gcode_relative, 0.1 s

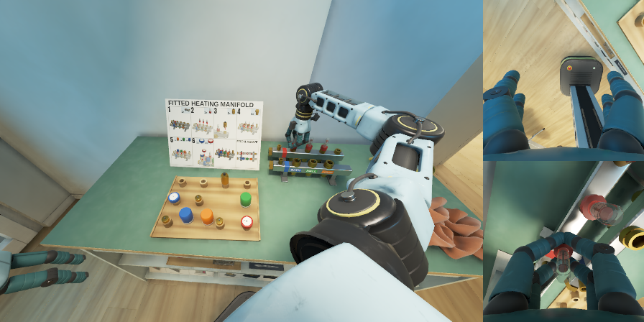R 384 -607 110, 0 0 -100, -97 25 0, 0, tips 19 -4 129, 19 5 130, -19 5 131, -19 -5 130. L 368 183 208, 0 0 -100, 0 -100 0, 112, tips 19 66 131, 19 -66 131, -19 -66 131, -19 66 131. Base. Head -41 44. Camera 114 -55 550, 54 -48 -69, -66 -75 0

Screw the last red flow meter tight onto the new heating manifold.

T1 G91 G1 X-0.2 Y0.3 Z-0.3 A-0.1 B0.0 C-11.5 S0.0
